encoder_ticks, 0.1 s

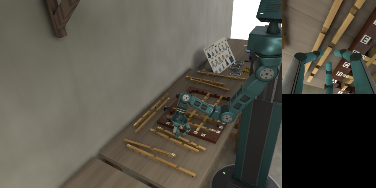R joints 71 22 97 36 -98 127, 281 -393 53, 0 0 -100, -99 11 0, 36, tips 0 -26 152, 22 13 153, -23 13 152. Torso joints 693. Base. Camera 1278 163 1072, -65 -55 -52, -58 81 -12
2859,2301,3156,2457,933,3498,36,0,-26,152,22,13,153,-23,13,152,693,0,0,2048

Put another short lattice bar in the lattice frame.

2861,2289,3131,2453,965,3479,36,0,-27,152,23,13,153,-23,13,152,693,0,0,2048
